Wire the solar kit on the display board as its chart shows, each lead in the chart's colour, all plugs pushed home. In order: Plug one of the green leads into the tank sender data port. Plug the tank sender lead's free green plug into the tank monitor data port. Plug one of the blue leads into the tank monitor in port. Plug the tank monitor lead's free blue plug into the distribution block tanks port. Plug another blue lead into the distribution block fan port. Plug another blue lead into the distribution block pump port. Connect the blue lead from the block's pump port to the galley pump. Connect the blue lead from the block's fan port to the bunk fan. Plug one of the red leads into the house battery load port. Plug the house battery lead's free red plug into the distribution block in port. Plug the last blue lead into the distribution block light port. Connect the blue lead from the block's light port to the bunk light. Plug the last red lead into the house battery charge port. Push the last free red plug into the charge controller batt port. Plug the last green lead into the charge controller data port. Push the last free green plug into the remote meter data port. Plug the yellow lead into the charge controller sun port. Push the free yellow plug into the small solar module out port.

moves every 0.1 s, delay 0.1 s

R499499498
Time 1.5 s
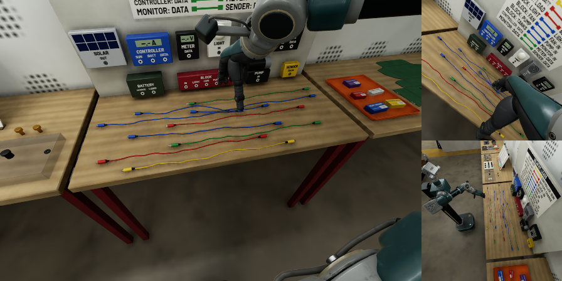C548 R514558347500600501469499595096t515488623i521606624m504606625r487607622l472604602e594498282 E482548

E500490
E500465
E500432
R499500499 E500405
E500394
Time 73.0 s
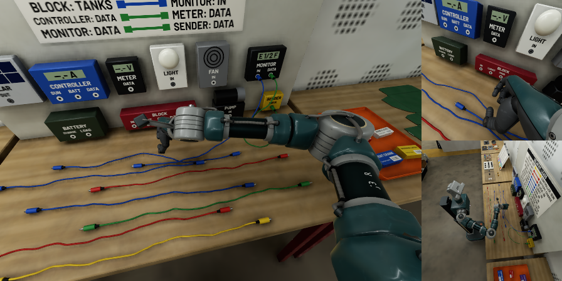C545 R460602352458591500475489596015t517526606i517568607m507544574r490540566l478540559e568565318 E488545

R476524491492512508500
R481526492495507505500
R486526494498503502500e488516498
R492516496
R497505498
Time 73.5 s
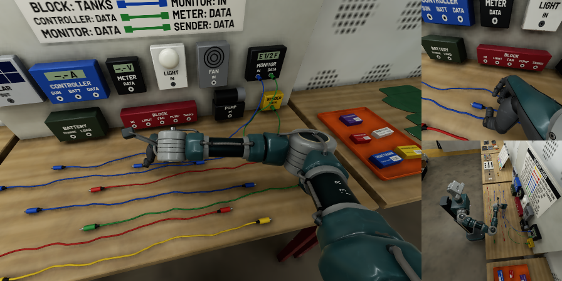C545 R448615348446584496494501600015t517526606i517568607m507544574r490540566l478540559e558577318 E488545

R500500499
hold
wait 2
R500500499
R500500500
hold
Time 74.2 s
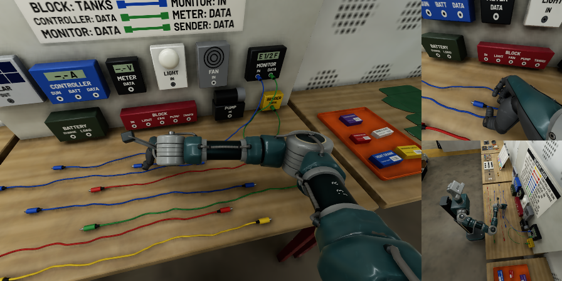C545 R447618347446584496494501600015t517526606i517568607m507544574r490540566l478540559e558578318 E488545

hold
hold
R493501498500499500500t500501500i500499500
R486503497500498500500t500505499i500496499m500500499r500500499l501500499
R481508496501497500500t500502500i500499500m499500500r499500500l501500500
R481514496501497501500t500504499i500496499m500500499r500500498l500500499
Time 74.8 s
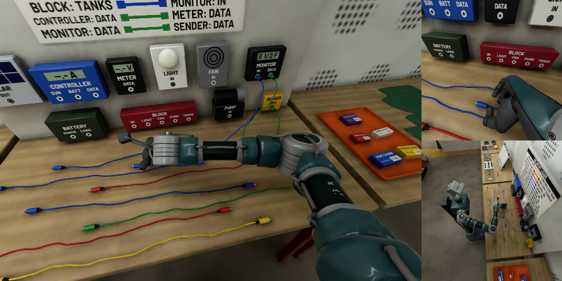C545 R444618347446584495493501600013t517528606i517566607m507544574r490540566l479540559e555579318 E488545

R487517497t500499501i500501501m500500501r500500501l500499501
R495517498r500500501e495507498
R499513499l500500501
R499508499t500499500
hold
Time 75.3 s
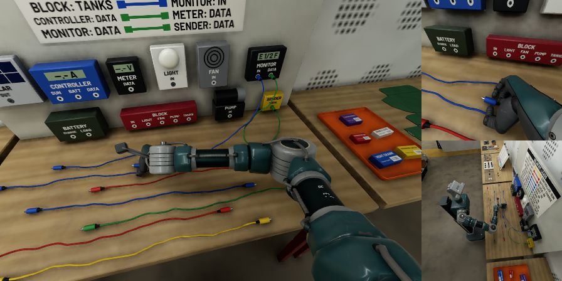C545 R439627346445583495490500599012t517528607i518566608m506544574r490540566l479539560e551583317 E488545

R499503499
Rt500499500
Rl501500500
Rt500503500i500497500
R499501499t500505500i500495500
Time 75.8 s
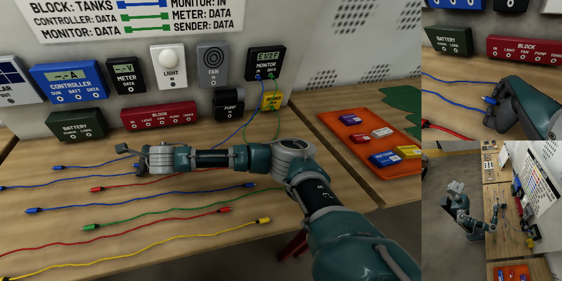C545 R439627347445584495490500599012t518528606i518566608m506544574r490540566l479539560e550583317 E488545

R499500499
Ri501495500
R500500499500500500500i501495500
Rt500502500i501495500
Rt499500500i500499499
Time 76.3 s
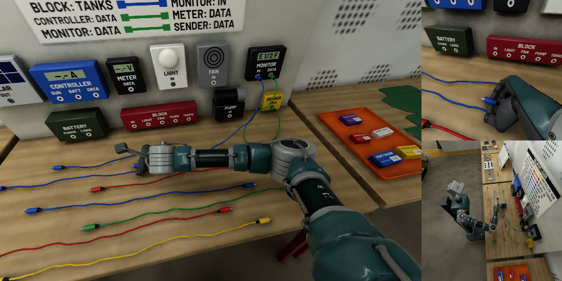C545 R439626346445584494490500599004t518532606i519559608m506544574r490540566l479539560e551583317 E488545

Rt500508496i501491495m500500498r500500498l500500499
R499498499t502518490i504482488m500500497r500500497l500500497
R500488499t503524485i505478484m500500497r500500497
R500476499500501500500t503522487i505480486m500500497r500500497l501500497
R502466499498506500500t502518490i504483489m500500497r500500497e499484506
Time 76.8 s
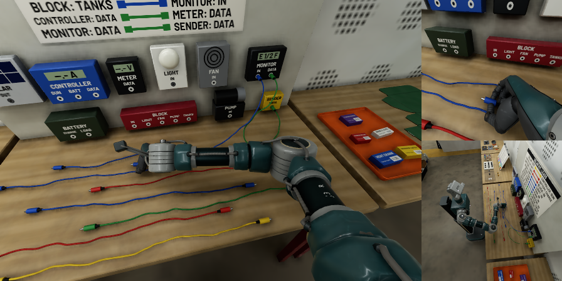C545 R439623346445584495490500600001t518534606i519557607m506544571r490540563l479539557e551582317 E488545

R503463499496512501500t501513493i503486492m500500497r500500497l501501498e495484506
R504463500495516502500t501511494i503488493m500500497r500500497l500500498e494486505
R507466501495517502500t501514492i503485491m500500497l500500498e493487504
R512468502495518502500t502517490i504484489m500500497r500501497l500500498
R516471503495518502500t502519489i504482488m500500497l500501498
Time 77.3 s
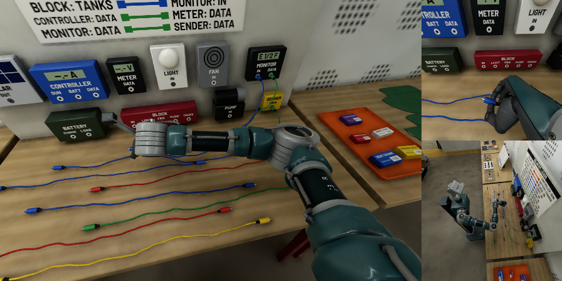C545 R442605347442582502515508599001t518534606i519557608m507544566r490540559l479540553e549575320 E488545

R521477505494518501500t503521487i505480486
R526483508494518501500t503523485i505478484m500501498r500501499l500501499
R528491510494518502500l500501499e512495500
R530498512494518502500r500501499
R529502514494518502500t502521486i505479485r499501499
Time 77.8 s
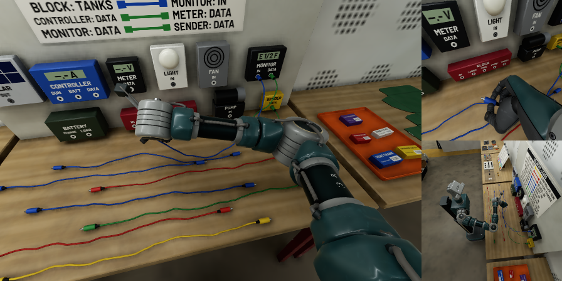C545 R456595352441580513546519587001t518535606i519557608m507545563r490541557l478541551e552571321 E488545

R528507514495518501500t502517489i504483488m500501499l500501499
R526510515495518501500t501513493i503486492m500501498r500501498
R525512516494518502500t500510495i502489494m500500499
R524514517494518502500r500501499e507506497
R522515518495518501500r500501500e504504498
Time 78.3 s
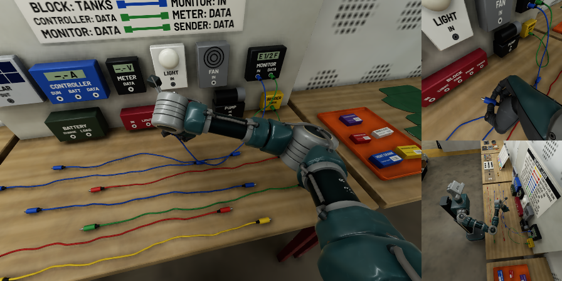C545 R471600361444580523570530564002t518534606i518557608m507546561r490543555l478542550e557574319 E488545

R519517519495518501500e500504499
R516518520494518502500
R514518522494518502500
R512519523495518502500
R508521525496516501500
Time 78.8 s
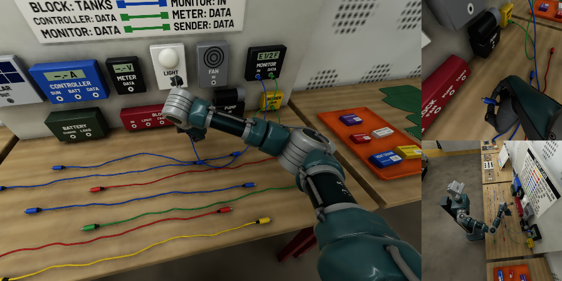C545 R480609373451581532586538534002t517534606i518557608m507545561r490543555l478542550e557577318 E488545

R504520527497512501500
R500515522498507501500t502512493i503488492m500500501r499500501l500499501
R499510515t502515492i503486491
R499505508t503517490i504484489
R499502503t502513493i503487492r500500499l501500500
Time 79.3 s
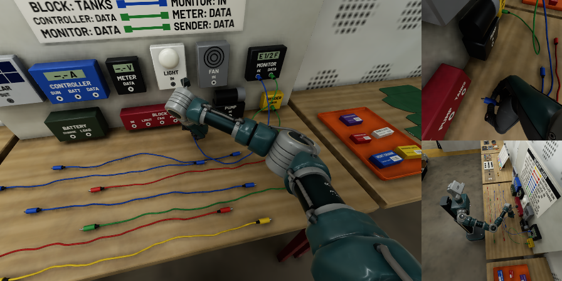C545 R482618384455582536589541519002t518534606i518557608m507545562r490543556l478542551e550579318 E488545

Rt501511494i502489494
hold
hold
R496501510501501500500
R493503520502502500500
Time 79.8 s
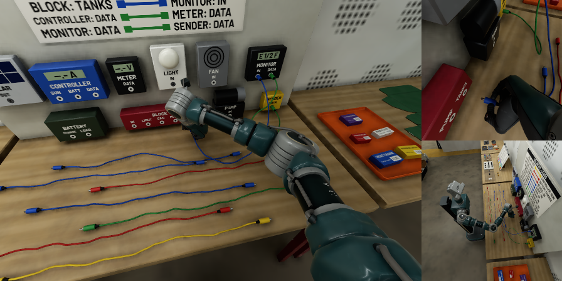C545 R482619386455582536589541519002t518534606i518557608m507545562r490543555l478542551e549579318 E488545

R493503521
R495501516t502513493i503487492r500500501
R498499509e491494502
R499499503t501511494i502489494e495495502
Rr500501499
